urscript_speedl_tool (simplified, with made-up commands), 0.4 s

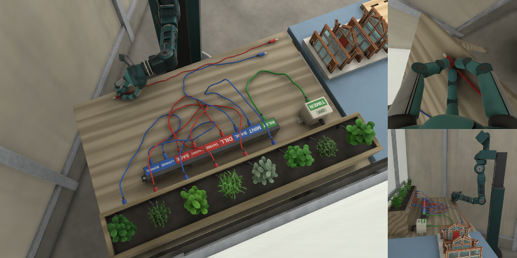R -338 1039 571, -67 69 -27, 64 72 26, 12, tips 0 -15 153, 12 7 153, -12 7 152. Base. Camera 1057, -4 93 37, 100 4 0

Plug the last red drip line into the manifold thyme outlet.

speedl(in_tool([0.000, 0.002, 0.003, 0.00, 0.00, 0.00]), a=5)
rq_move(255)
set_thumb([0.000, 0.000, 0.000])
set_index([-0.045, -0.026, -0.021])
set_middle([0.044, -0.027, -0.021])
set_base([0.000, 0.000, 0.000])
